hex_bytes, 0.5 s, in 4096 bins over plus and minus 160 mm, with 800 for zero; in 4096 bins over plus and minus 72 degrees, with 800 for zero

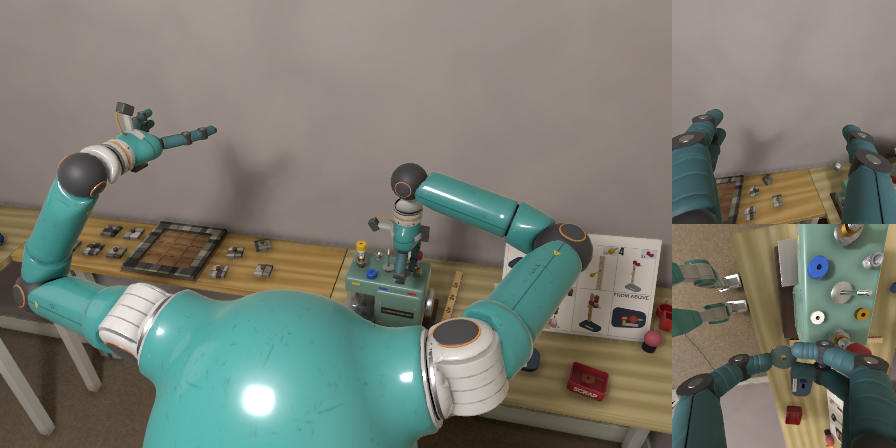R 123 752 846, 0 100 -1, 34 1 94, 17, tips 0 -20 129, 12 15 130, -12 14 131. L -327 418 924, 40 7 91, 92 2 -40, 126, tips 0 75 145, 12 -74 147, -12 -74 147. Base. Camera 985, -2 59 81, 100 4 0

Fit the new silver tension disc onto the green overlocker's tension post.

A83B8879E7FE7FE7BDFAB800800800800800800800800800800800800800800800000800800800800800800800800800800800800
